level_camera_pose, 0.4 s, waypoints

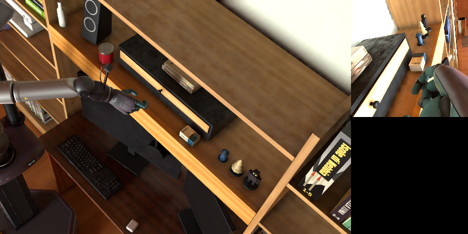R 0 1299 977, 57 58 58, 72 0 -70, 21, tips 16 22 107, 17 72 108, 6 44 74, -10 40 66, -22 39 60. Camera 2909, 8 82 57, 99 -10 0
R500825494557558558572500430021t500500500i500500500m500500500r500500500l500500500

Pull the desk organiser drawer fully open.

R509826503557558558571500430020l500501500
